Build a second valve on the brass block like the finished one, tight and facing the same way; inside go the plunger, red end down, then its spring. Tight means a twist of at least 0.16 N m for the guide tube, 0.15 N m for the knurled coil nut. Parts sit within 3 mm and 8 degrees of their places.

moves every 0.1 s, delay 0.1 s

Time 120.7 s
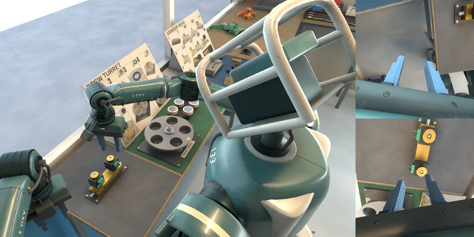C541 R448651387499600500401499510039e513613423 L426651324500600499580501561041e445607252

R507486497500500499500e502486501
R503493499e501491500
hold
hold
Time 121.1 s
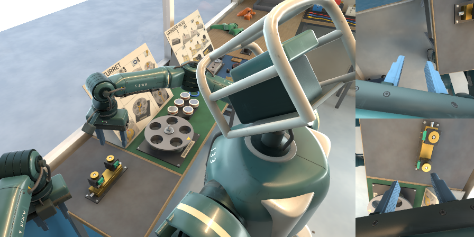C541 R451644386499600501401499510060e514606424 L426651324500600499580501561041e445607252

hold
hold
hold
hold
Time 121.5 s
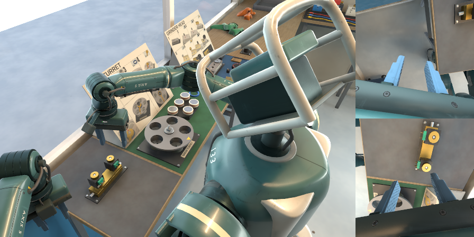C541 R451644386500600500401499510060e514605424 L426651324500600499580501561041e445607252

hold
hold
hold
hold
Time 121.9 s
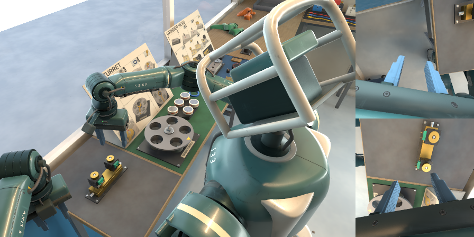C541 R451644386500600500401499510060e514606424 L426651324500600499580501561041e445607252

done
